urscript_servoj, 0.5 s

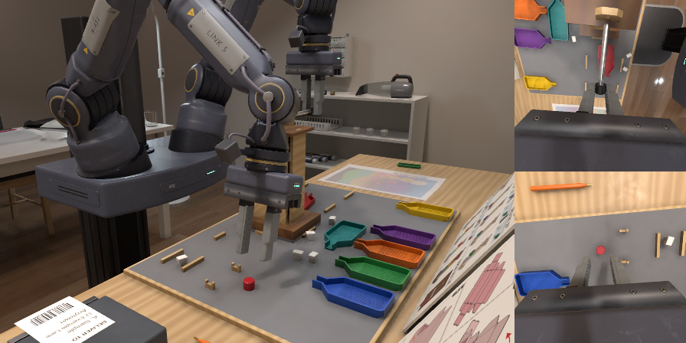R joints -13 48 -18 88 -28 50 111, 530 -254 69, 0 -25 -97, -100 3 0, 32. L joints -21 27 4 94 -21 70 -58, 448 92 236, 0 0 -100, -100 3 0, 16. Torso joints 535. Base. Camera 853 -721 354, -54 80 -28, 83 56 -1
servoj([-0.2310, 0.8294, -0.3164, 1.5323, -0.4960, 0.8791, 1.9447]) # right
rq_move(180) # right
servoj([-0.3610, 0.4646, 0.0688, 1.6336, -0.3682, 1.2171, -1.0170]) # left
rq_move(217) # left
set_torso([0.535])
set_base([0.000, 0.000, 0.0000])

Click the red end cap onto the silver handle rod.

servoj([-0.1905, 0.9193, -0.3383, 1.5248, -0.5044, 0.7936, 1.9583]) # right
rq_move(254) # right
servoj([-0.4048, 0.4932, 0.0805, 1.6225, -0.3745, 1.2135, -0.9667]) # left
rq_move(255) # left
set_base([0.000, 0.000, -0.0001])
